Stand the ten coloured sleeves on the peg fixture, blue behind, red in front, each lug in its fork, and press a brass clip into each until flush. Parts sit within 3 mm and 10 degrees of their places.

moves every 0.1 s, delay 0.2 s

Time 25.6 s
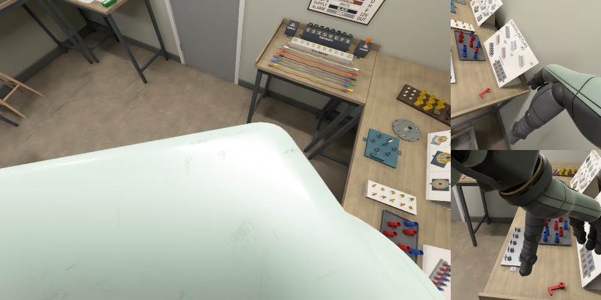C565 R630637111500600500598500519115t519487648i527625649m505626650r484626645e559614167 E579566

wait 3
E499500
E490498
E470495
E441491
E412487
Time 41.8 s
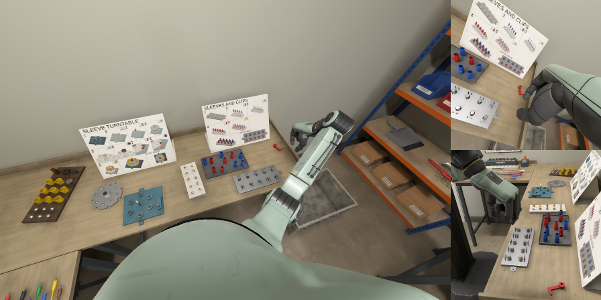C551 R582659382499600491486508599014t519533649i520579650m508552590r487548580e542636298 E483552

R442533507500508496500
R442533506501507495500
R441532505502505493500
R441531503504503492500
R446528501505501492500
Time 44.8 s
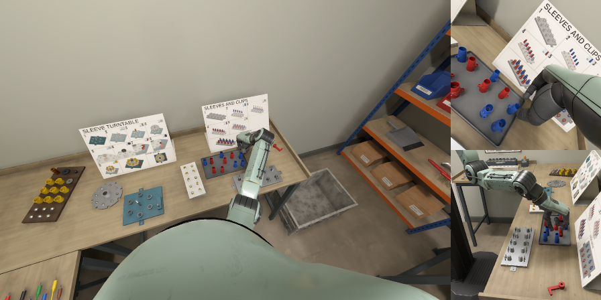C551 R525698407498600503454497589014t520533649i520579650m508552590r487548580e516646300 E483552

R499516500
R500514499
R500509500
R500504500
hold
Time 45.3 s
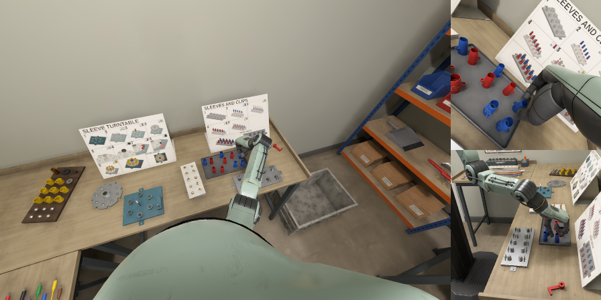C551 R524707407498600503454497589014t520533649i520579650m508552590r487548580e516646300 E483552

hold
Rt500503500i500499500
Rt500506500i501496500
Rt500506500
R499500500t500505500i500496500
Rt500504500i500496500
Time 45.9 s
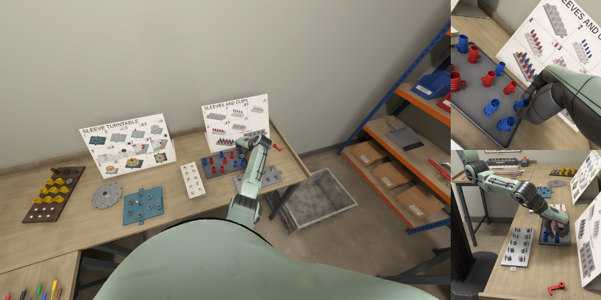C551 R524708407498600503454497589009t520536649i521577650m508552589r487548580e516646300 E483552

Rt500502500i500496500
Rt500503499i500497499r500500499
R500498500t501507498i501494498m500500497r500500497
R500490500t500509497i501493497m500500496r500500496
R501479500
R502467499499501500500t500509498i501492498m500500496r500500497
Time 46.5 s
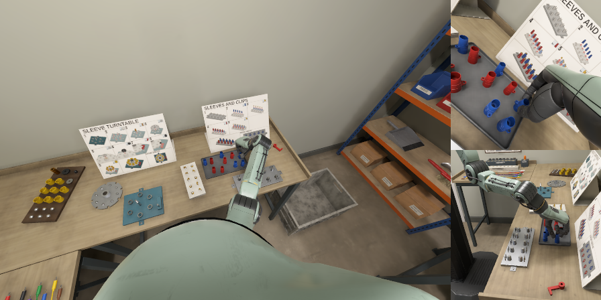C551 R524707407498600503454497589005t520539649i521574650m508552589r487548579e515646300 E483552

R504458497498505500500t501508498m500500496r500500497
R513460491496516499500m500500496r500500497
R522467484493527499500m500500496r500501497
R527478479492535499500m500500496r500501497
R530488478493539498500
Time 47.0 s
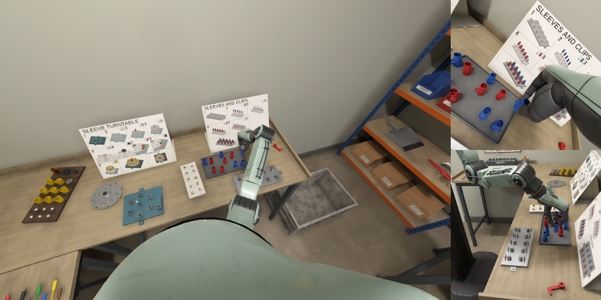C551 R527690405500600501465499594004t519540649i521574650m508553582r487548573e515647298 E483552

R531496476495542498500m500500497r500501497
R531501474498543498500
R531506473501543497500m500501498r500501498
R530509472503542496500
R528515473504539495500m500501499r500501499
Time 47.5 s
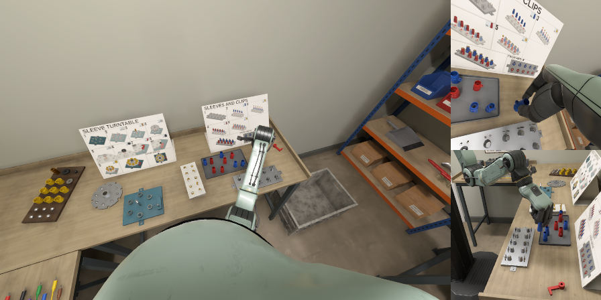C551 R543683392497600492537508593004t519540649i521574650m508553577r487550569e512652290 E483552

R525524475505535495500
R517529481504524495500
R508528491502511497500
R502520498
R500509500
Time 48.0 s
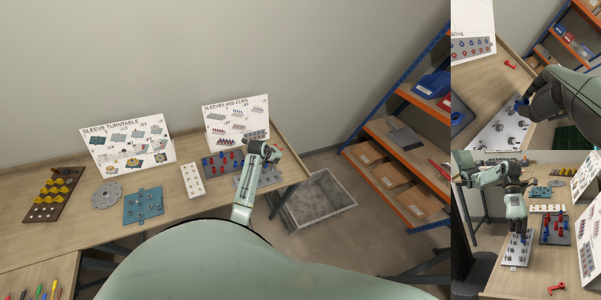C551 R557693379501600502586498550004t519540649i521574650m508554576r486551568e507658280 E483552

hold
hold
R499505499500502500500
R498511500500503500500
R498513500
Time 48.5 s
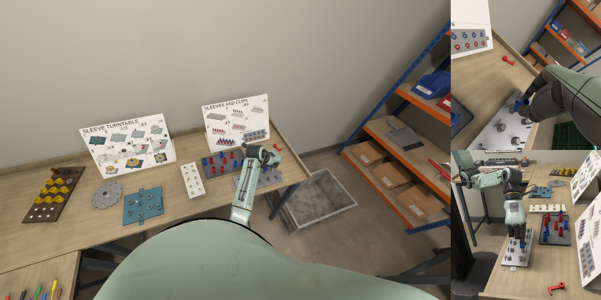C551 R558698379503600502588497548004t519540649i521574650m508554576r486551568e507658279 E483552

R499512500
R500511500
R500510500
hold
R500501500
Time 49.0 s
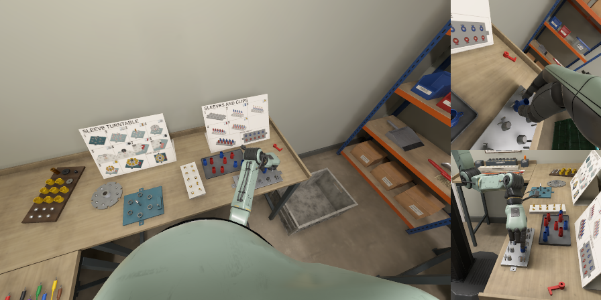C551 R557704379503600502589497546004t519540649i521574650m508554576r486551568e506658278 E483552

hold
hold
Rt501504499i501496499
Rt499500500i500499500
Rt500499500i500501500
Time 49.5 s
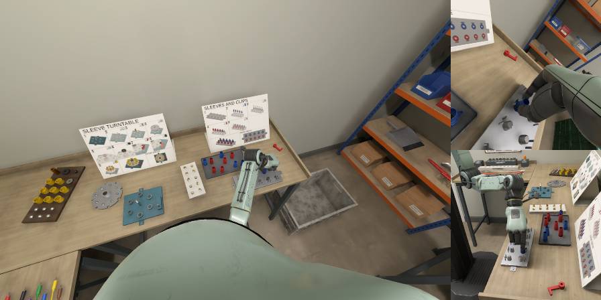C551 R557706379503600502589497546004t519540649i521574650m508554576r486551568e506658278 E483552

hold
Rt501499500i500501500
Ri500501500
Rt500495500i499505500m500500501r500500501
R500498500t500494500m500501504r500498506
R500491500m500499508r500499506
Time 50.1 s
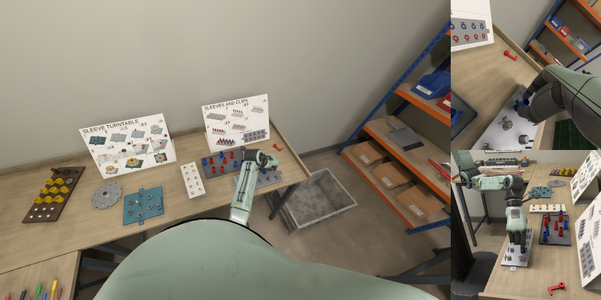C551 R557706379503600502589497546009t519537649i521577650m508554576r486551568e506658278 E483552

R498483501500499500500t500498500i500500499m500499505r500499507
R487477506500497500500i500499500m500499507r500499506
R473475512500494500500m500499506r500499505
R458481518499490500500m499500506r500499503
R448490522499487500500
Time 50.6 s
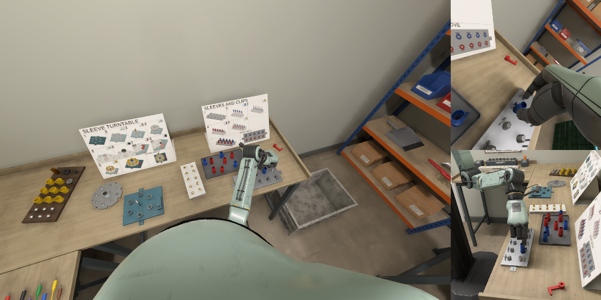C551 R553698381503600502587497549015t519533649i520580650m508553585r487549577e506658279 E483552

R449498521500487500500r500500501
R458504517500489500500m500500501
R473509510500493500500
R488512504
R496509501501499501500
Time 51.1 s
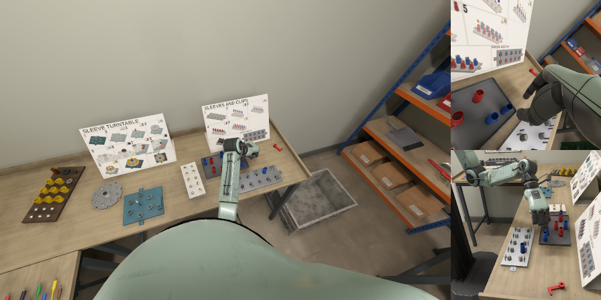C551 R528696391504600502575496567014t519533649i520580650m508552589r487549580e500657283 E483552

hold
hold
R501500500
R500501501
R499507503
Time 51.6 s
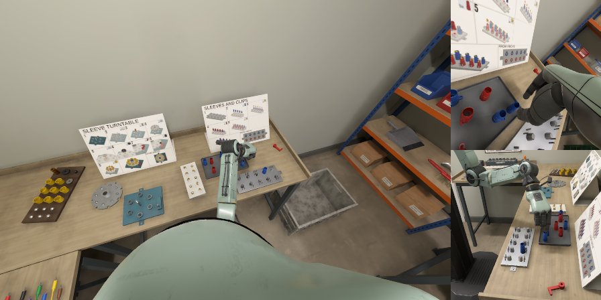C551 R527698391503600503574496567014t519533649i520580650m508552590r487549580e499657282 E483552

R499512505
R499515504
R499516502
R500515500
R500512499
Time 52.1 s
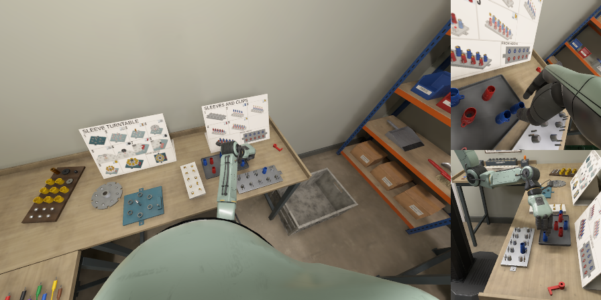C551 R527705393503600502574496567014t519533649i520580650m508552590r487549580e499657283 E483552

R500507499
hold
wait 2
Rt500504500i500496500
Rt500506500i500495500
Ri500494500
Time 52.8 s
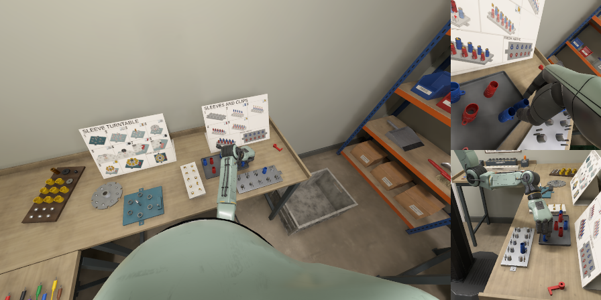C551 R527708393503600503574496567014t519533649i520580650m508552590r487549580e499657282 E483552

Rt500505500i501494500
Rt500505500i501494500
Rt501502499i501497499
Rt501506498i501494498m500500498r500500498
R500499501t501509497i501491497m500499496r500500496
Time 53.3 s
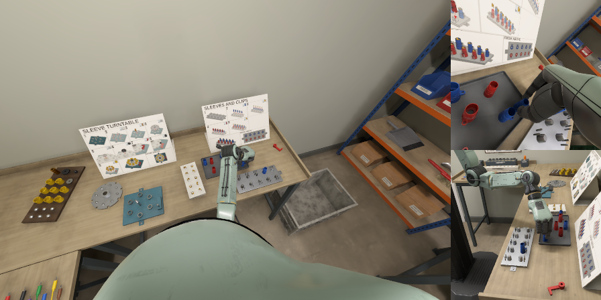C551 R527708393503600503574496567006t519538649i521574651m508553590r487549580e499657282 E483552

R500492501
R500482500t501510497i501491497m500500496r500500496
R500470500m500500496r500500497
R500462499499498500500t501509498m500500496r500500497
R499460496496489502500m500500496r500501497
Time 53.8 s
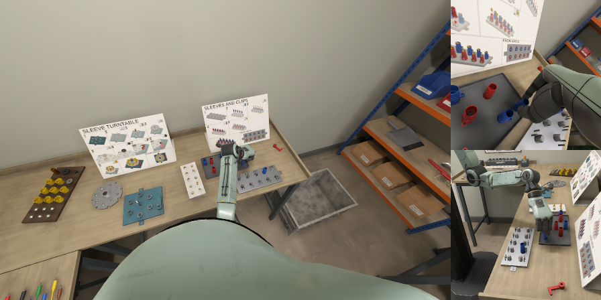C551 R527704393503600503574496567004t519539648i521573650m508552586r487549575e499657282 E483552

R498460492492479504500
R498470489490472504500m500500496r500501497
R497482487491467504500
R496491486492464504500m500500497r500501497
R496495485494463504500
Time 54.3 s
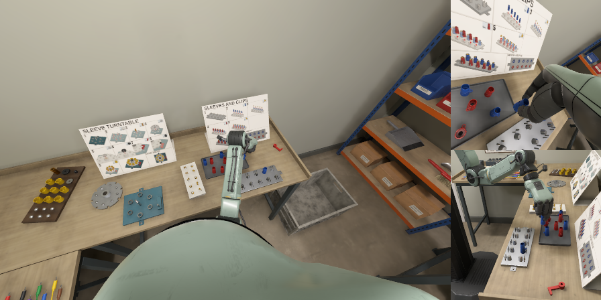C551 R526684390499600494553506585004t519539649i521573650m508552580r487550571e502656286 E483552

R496498483496463504500m500501498r500501498
R496501482499461504500
R496503481501461504500
R496505480502461504500
R496508480504461505500
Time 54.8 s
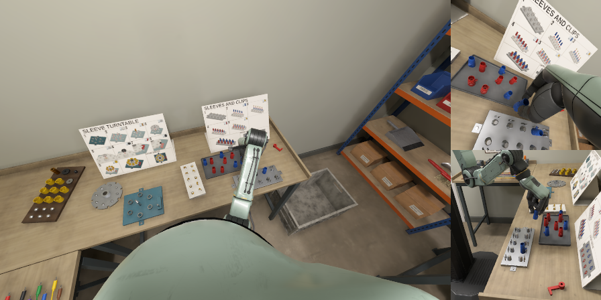C551 R523682380502599485485515598005t519539649i521573650m508553576r486551567e509655285 E483552

R496512480507461506500
R497518481508465507500
R498526483507472506500
R499529488505482505500
R499525494502492503500
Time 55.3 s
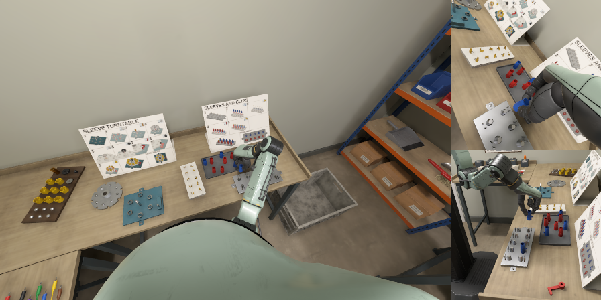C551 R521687370501600497423502564005t519539649i521573650m508553576r486551567e513656282 E483552

R500517498
R500507500
hold
hold
Rt502510497i501492498m500501500
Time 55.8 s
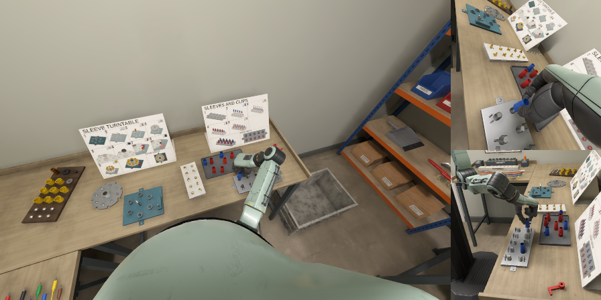C551 R520698367496600502414496550005t519539649i521573650m508553576r486551567e514657280 E483552

R500503500
R500509500
R500513500
R500513501
R500511500
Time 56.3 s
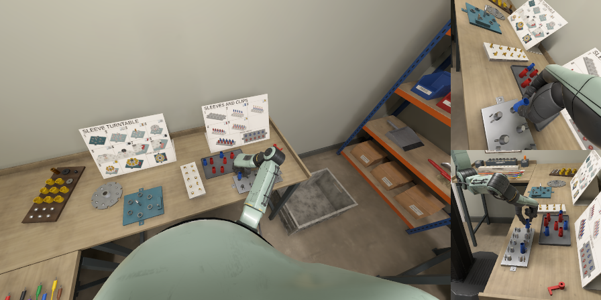C551 R520700367496600502414496550005t519540648i521573650m508554576r486551567e514657279 E483552

R500510500
R500508500
hold
hold
Rt501506498i501493498
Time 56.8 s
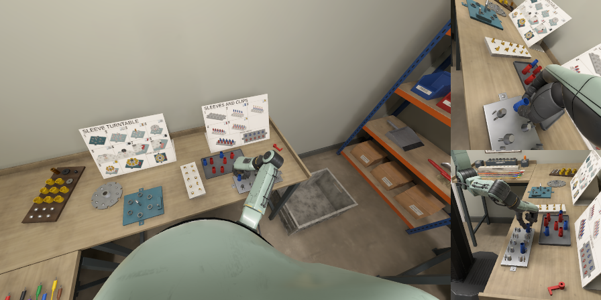C551 R521706367496600502414496550005t519540648i521573650m508554576r486551567e514657279 E483552

Rt500502499i500497499
Rt500499500i500501500
hold
Ri500501500
Rt500499500i500501500
Rt500497500i499503500
R500499500t500494500i499506500m500499503r500499504
R500491500t500496500i499504500m500499504r500497507
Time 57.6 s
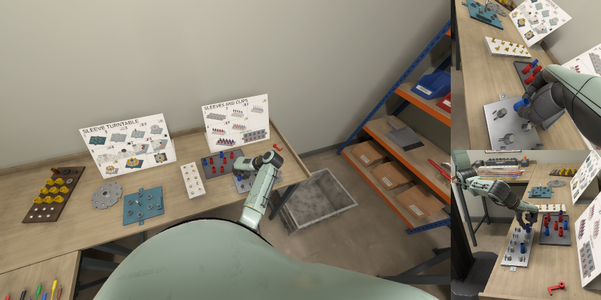C551 R521706367496600502414496550008t519538648i521575650m508554576r486551567e513657279 E483552

R499482501500501499500m500499509r500497508
R496472508497507498500m500499505r500499507
R492468515494515497500m500500503r500500505
R488474523492524496500m500500503
R485485527491530495500m500501504r500500502
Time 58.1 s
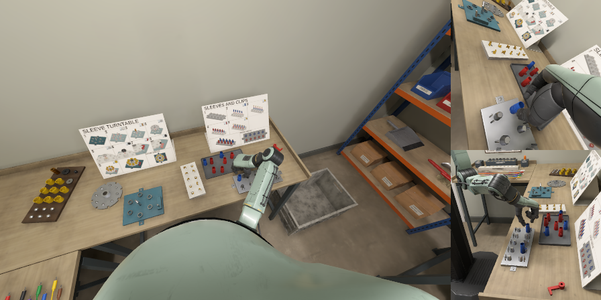C551 R520699369498600500416498554014t519533648i520580650m508553584r487548576e513657280 E483552

R484491528491533495500m500500503
R484495528493534496500m500500503
R485497527496534496500
R485499526498534495500m500500502
R485500525499535495500
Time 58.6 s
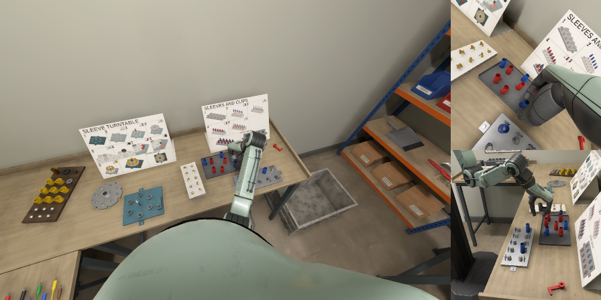C551 R512690382501599483458516589014t519533648i520580650m508553587r487548579e508654287 E483552

R485502524501534495500
R484502523503533495500
R484503521505532495500
R485504519507531495500
R484505518509530494500
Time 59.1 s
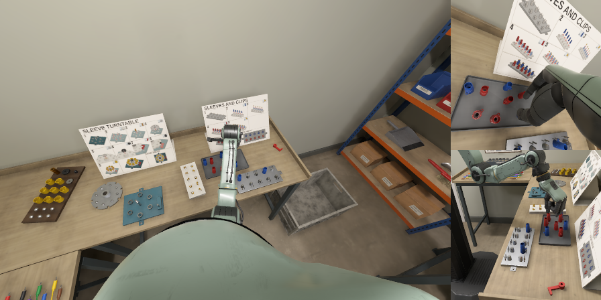C551 R504690396497598482522518596014t519533648i520580650m508552589r487548579e499652293 E483552

R484508517510528494500
R486512513510524495500
R491516508508515496500
R496516503504507498500
R499510500501502499500
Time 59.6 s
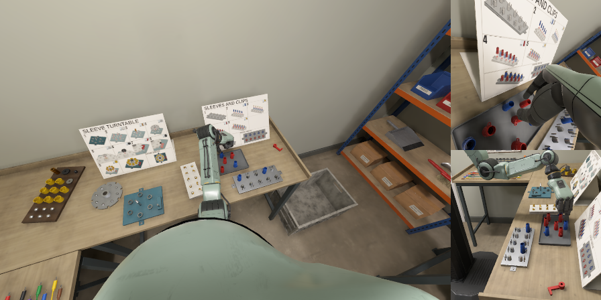C551 R496694406500600499570500571014t519533648i520580650m508553589r487548579e489649298 E483552

hold
R500500500
hold
R500502501
R499508503
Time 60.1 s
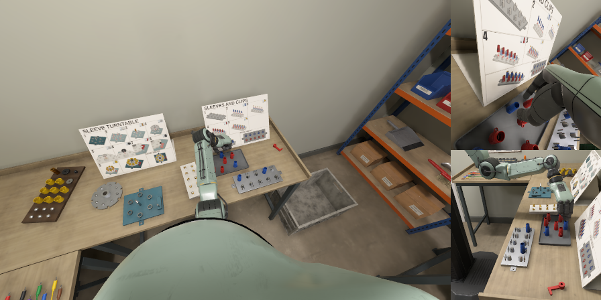C551 R495698407503600502574496567014t519533648i520580650m508553589r487548579e487649298 E483552

R499514504
R499516503
R500516502
R500514500
R500511500
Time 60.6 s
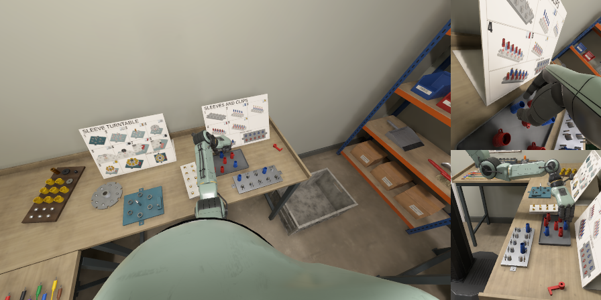C551 R495705409503600502574497567014t519533648i520580650m508553589r487548579e487648299 E483552

hold
R500501500
hold
hold
Rt501502501i501496500
Rt501504501i501493500
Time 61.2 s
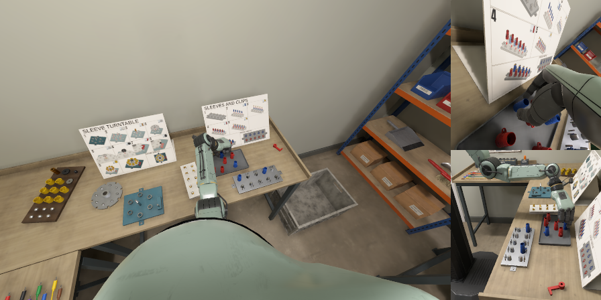C551 R495708409503600502574496567014t519533648i520580650m508553589r487548579e487648299 E483552

Rt501505500
Rt500506500i501493500
Rt500506500i501494500
Rt500502499i500497499
Rt501506497i501493497m500500498r500500498
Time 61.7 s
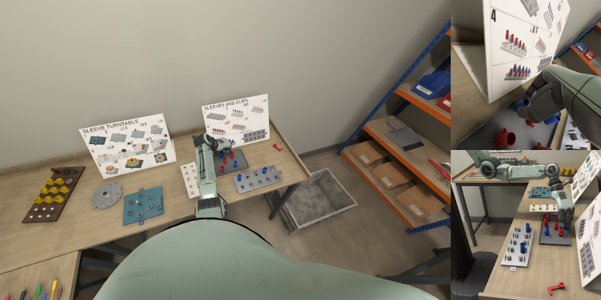C551 R495708409503600502574496567006t520537649i521573651m508553589r487548579e487648299 E483552

R500499500t501509496i501490496m500499496r500500496
R500491500t501510497i501491497
R500481500m500500496r500500496
R501470500m500500496r500500497
R502461499499498501500m500500496r500500497
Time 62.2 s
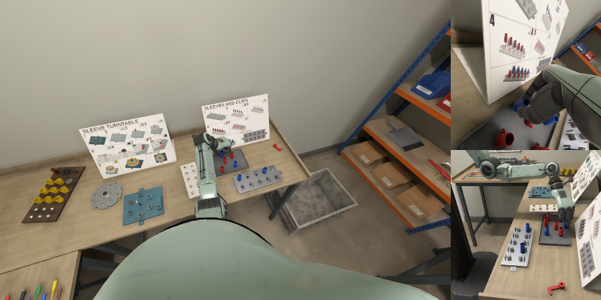C551 R495705409503600502574496567005t520538648i521572650m508552586r487548576e487648299 E483552

R509460495495490502500m500500496r500501497
R516463491491481504500
R521471488489476505500m500500496r500501497
R522481486490473504500
R522490484491470504500m500501497r500501497
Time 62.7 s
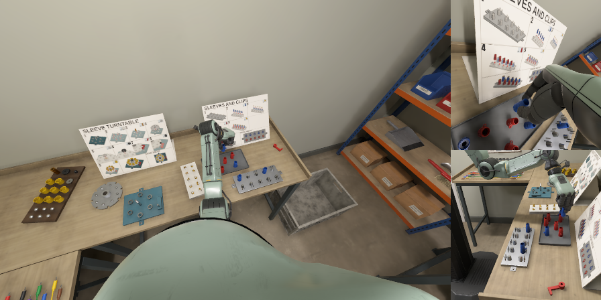C551 R500684405499600492555507583005t520538648i521572650m509552579r487549571e493649299 E483552

R522495482493468505500
R523497481495467505500
R523499479497466504500m500501499r500501499
R523501478499465504500
R523503477500465505500
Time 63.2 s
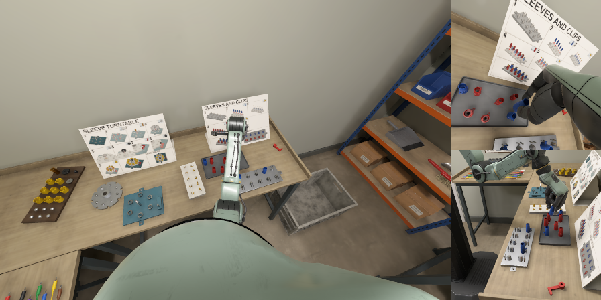C551 R511681395500598481504519598006t520538648i521572650m509553576r486550568e502649298 E483552

R523504475502465505500
R523506474504465505500
R524509473506465506500
R524512472508466506500
R522519473508470506500
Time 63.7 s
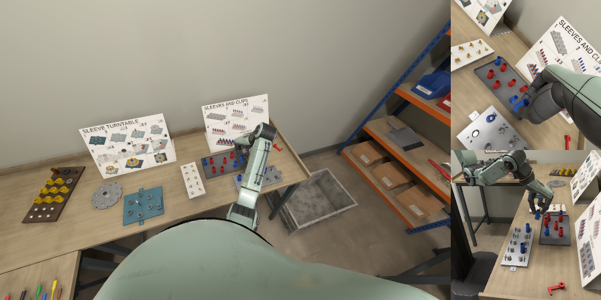C551 R523683382504599487441513580006t520538648i521572650m509554576r486551567e513651293 E483552

R519528476508475506500
R513530484506484505500
R505526493502493502500
R501517499
hold
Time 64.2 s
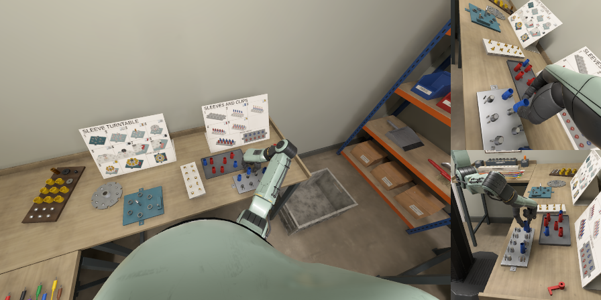C551 R533697371497600503411496546006t520538648i521572650m509554576r486551567e521652287 E483552

hold
hold
R500501500
R499506500
R499511500
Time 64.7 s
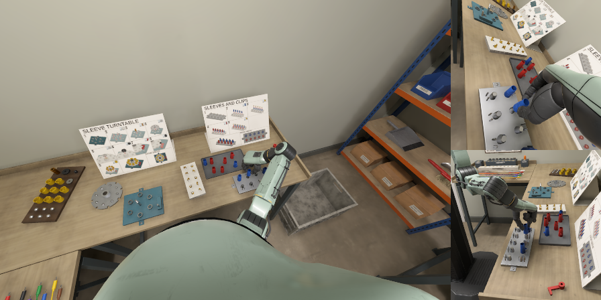C551 R533698371497600502411497546006t520538648i521572650m509554576r486551567e521652287 E483552

R499513500
R500512500
R500510500
R500509500
hold
